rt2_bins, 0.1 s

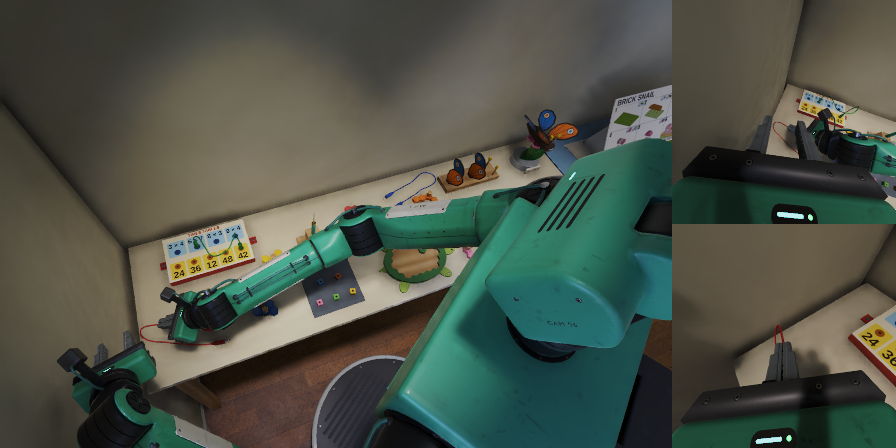R 660 236 115, 63 43 -65, 56 -83 0, 0. L 581 323 356, 75 -28 -59, -35 -94 1, 35. Base. Camera 181 268 1108, 27 -46 -85, -80 -60 6

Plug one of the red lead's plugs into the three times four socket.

0 128 128 146 129 126 126 254 128 128 128 128 128 128 174 128 128 128
